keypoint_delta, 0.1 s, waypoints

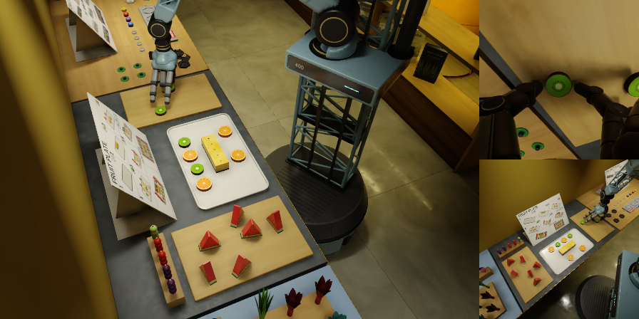R -295 1088 1381, 0 100 -2, -18 -2 -98, 50, tips 0 -38 175, 30 124 157, 0 36 178, -30 124 157. Base. Camera 1129, 0 75 66, 100 0 0

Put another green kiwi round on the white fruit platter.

R500504500498500491501501509t500504500i500500500m500495500r500500500 B501500500
